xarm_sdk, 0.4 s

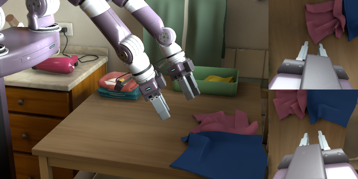R 627 -143 909, 43 16 -89, 26 -96 -5, 35. L 681 86 888, 48 -15 -86, -30 -95 0, 36. Base. Camera 850 -1221 1383, -26 90 -34, 96 28 -1
right.set_servo_cartesian([627.1, -143.4, 909.1, -176.8, -27.1, 13.6])
right.set_gripper_position(318)
left.set_servo_cartesian([681.4, 86.0, 888.0, -179.7, -30.3, -17.6])
left.set_gripper_position(326)
base.move(0.0, 0.0, 0.0)

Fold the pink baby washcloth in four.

right.set_servo_cartesian([687.7, -100.1, 899.3, -179.6, -34.0, 19.5])
left.set_servo_cartesian([699.0, 66.5, 874.1, -179.9, -32.0, -24.2])
